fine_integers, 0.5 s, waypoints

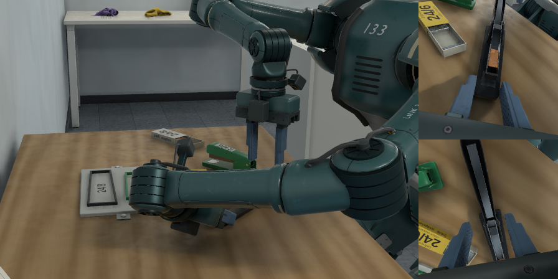R 297 11 78, 0 1 -100, -71 70 1, 46. L 411 130 16, -60 -62 -51, -72 70 0, 33. Base. Camera 613 1060 445, -18 -94 -29, -98 19 1
29655,1104,7780,-12089,28995,165,4625,41109,12970,1637,8340,-19693,4713,3308,0,0,0

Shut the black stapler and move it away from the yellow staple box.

23023,-5663,3592,-12120,29041,151,4625,41086,12944,1681,8335,-19687,4705,1991,-19,-4,0
